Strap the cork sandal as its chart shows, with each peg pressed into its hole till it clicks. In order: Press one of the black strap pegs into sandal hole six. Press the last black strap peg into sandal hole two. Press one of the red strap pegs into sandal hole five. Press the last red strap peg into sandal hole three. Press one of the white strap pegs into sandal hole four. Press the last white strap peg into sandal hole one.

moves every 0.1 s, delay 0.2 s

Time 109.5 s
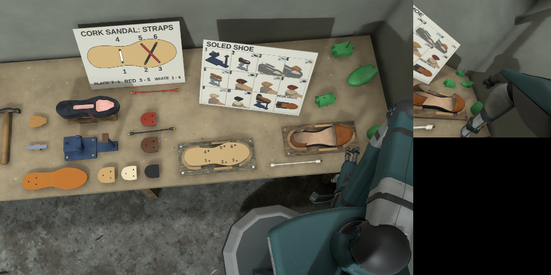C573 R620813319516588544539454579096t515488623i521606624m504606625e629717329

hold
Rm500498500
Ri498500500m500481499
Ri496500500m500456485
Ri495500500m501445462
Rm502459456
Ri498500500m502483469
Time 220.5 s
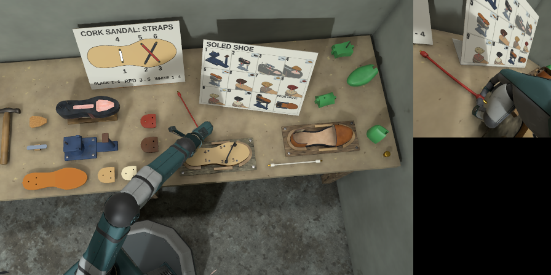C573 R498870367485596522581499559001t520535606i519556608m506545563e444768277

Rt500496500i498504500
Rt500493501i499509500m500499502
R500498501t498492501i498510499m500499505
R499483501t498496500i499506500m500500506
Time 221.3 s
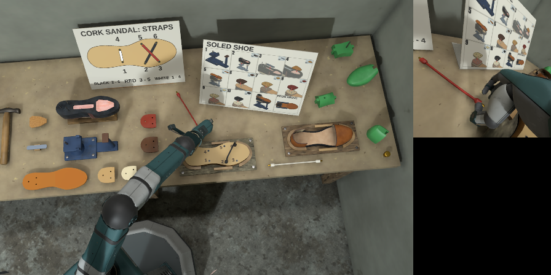C573 R497863368484596523581499559014t518526607i517567608m506545569e443766275

R477500538514508508500
R478502537513507508500
R479502535512506508500
R482501528510505507500
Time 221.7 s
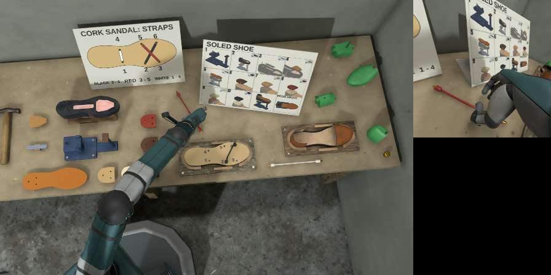C573 R489859383479589541587498550013t517527606i517567608m506544574e440768279

R487501520508504505500
R493501511505502503500
hold
hold
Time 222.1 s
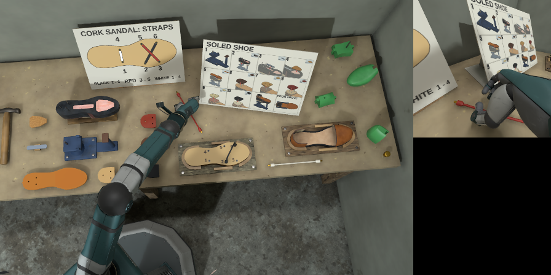C573 R481860396473579555590500543013t517527606i517567608m506544574e438773285

hold
R493505511500498500500
R486511522500496500500
R484517525500496500500
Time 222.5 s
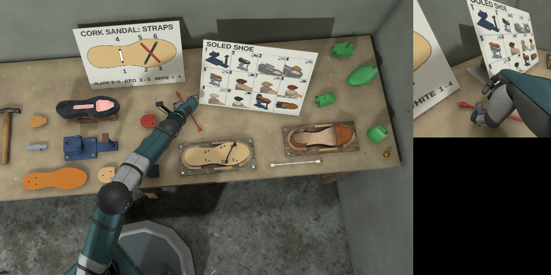C573 R480860398473578557591500542013t517527606i517567608m506544574e438773285

R487517520501497500500
R492516511
R497515504
R500509501
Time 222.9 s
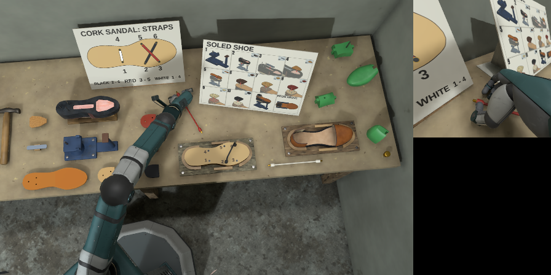C573 R474867407470578555588500547013t517527606i517567608m506544574e437781292

hold
Rm500500501
hold
hold
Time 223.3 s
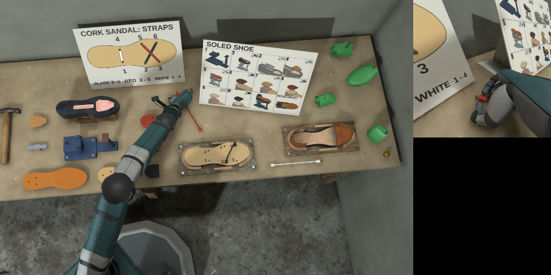C573 R474870408470578556588500547013t517527606i517567608m506543573e437784294

hold
R500502500t500505501i500495500
R500503500499499499500
R500504500t500504500i500495500
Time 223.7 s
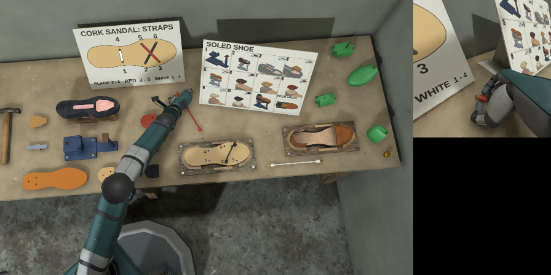C573 R474870408470578556588500547012t517528606i518567608m506543574e437784294

Ri501495500
Ri501495500
Rt500502500i501495500
Rt500503500i500499500
